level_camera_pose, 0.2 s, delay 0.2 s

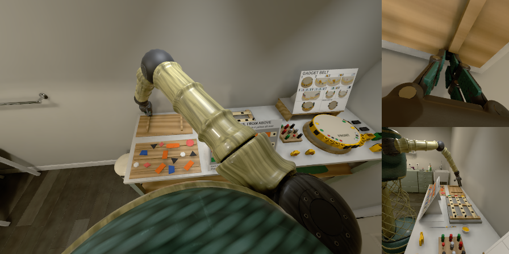R -336 784 812, -4 93 36, -100 0 -9, 12. Base. Head -27 50. Camera 818, 0 76 65, 100 0 0
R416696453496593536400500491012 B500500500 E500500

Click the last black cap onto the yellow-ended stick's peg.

R416690453496593537400500491000
